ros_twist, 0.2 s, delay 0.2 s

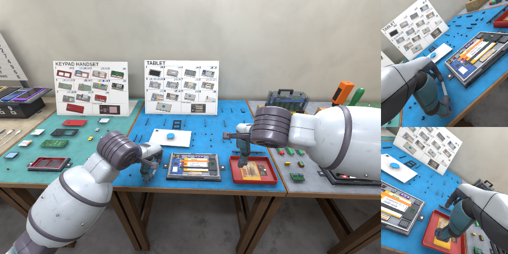R 697 -165 90, 5 -1 -100, 100 -9 5, 46, tips 23 12 153, 22 104 154, 9 54 93. L 678 161 4, 2 -1 -100, -98 21 -2, 32, tips 23 -22 136, 24 -94 139, 9 -54 92. Base. Camera 236 3 555, 80 3 -60, 4 -100 0

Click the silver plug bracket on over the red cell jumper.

right_twist: {linear: {x: 0.000, y: 0.000, z: 0.000}, angular: {x: 0.00, y: 0.00, z: 0.00}}
right_gripper: {position: 0.049}
right_thumb: {thumb_x: 0.000, thumb_y: 0.000, thumb_z: 0.000}
right_index: {index_x: 0.000, index_y: 0.000, index_z: 0.000}
right_middle: {middle_x: 0.000, middle_y: 0.000, middle_z: 0.000}
left_twist: {linear: {x: 0.000, y: 0.000, z: 0.000}, angular: {x: 0.00, y: 0.00, z: 0.00}}
left_gripper: {position: 0.024}
left_thumb: {thumb_x: -0.003, thumb_y: 0.009, thumb_z: 0.003}
left_index: {index_x: -0.001, index_y: -0.006, index_z: 0.001}
left_middle: {middle_x: 0.000, middle_y: -0.001, middle_z: -0.017}
cmd_vel: {linear: {x: 0.000, y: 0.000}, angular: {z: 0.00}}
